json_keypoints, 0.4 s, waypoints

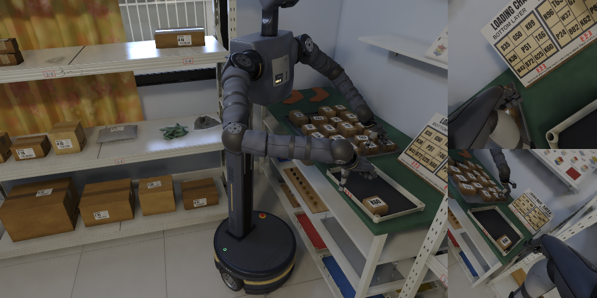R 559 -194 296, 3 13 -99, 23 96 14, 96, tips 15 -12 123, 21 106 124, 4 106 125, -13 107 122, -28 104 102. L 457 412 122, 0 0 -100, -54 -84 0, 85, tips 15 3 124, 21 -96 125, 4 -97 125, -12 -97 122, -28 -98 106. Base. Camera 806 -1077 940, -60 61 -52, 73 68 -4
{"right": {"points": [555.2, -210.2, 414.5, 545.5, -250.0, 287.6, 571.9, -138.2, 303.6], "thumb": [15.0, -12.1, 123.0], "index": [21.1, 105.7, 124.2], "middle": [4.0, 106.4, 125.3], "ring": [-12.5, 106.7, 121.6], "little": [-28.2, 104.4, 102.2]}, "left": {"points": [457.0, 411.9, 241.6, 429.1, 367.4, 121.7, 485.7, 455.7, 121.6], "thumb": [15.3, 3.2, 124.3], "index": [21.1, -96.5, 125.3], "middle": [4.1, -96.8, 125.3], "ring": [-12.4, -97.2, 121.6], "little": [-27.8, -97.6, 105.7]}, "base": [0.0, 0.0, 0.000]}

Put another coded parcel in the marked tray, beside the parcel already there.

{"right": {"points": [555.2, -210.6, 414.4, 545.5, -250.4, 287.6, 571.9, -138.6, 303.5], "thumb": [14.9, -12.0, 123.1], "index": [21.1, 105.6, 124.3], "ring": [-12.6, 106.7, 121.6], "little": [-28.2, 104.3, 102.2]}, "left": {"points": [408.5, 529.8, 217.8, 380.2, 485.5, 97.8, 437.5, 573.4, 97.7], "thumb": [15.3, 3.2, 124.4], "index": [21.1, -96.6, 125.3], "middle": [4.1, -97.0, 125.3], "ring": [-12.3, -97.4, 121.6], "little": [-27.8, -97.3, 105.9]}}
